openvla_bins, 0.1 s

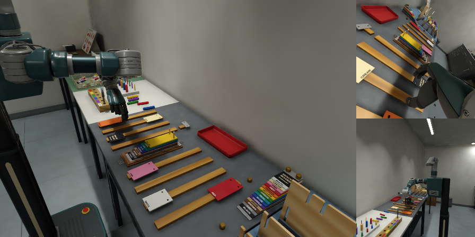R -284 -15 1105, 0 89 46, 52 39 -76, 62, tips 15 8 125, 24 85 125, 6 86 126, -10 41 66, -21 39 59. Base. Camera 598, 0 -88 -47

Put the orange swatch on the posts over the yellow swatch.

114 125 139 128 128 128 166 128 128 128 128 128 128 128 128 128 128 128 128 128 128 128 128 128 128
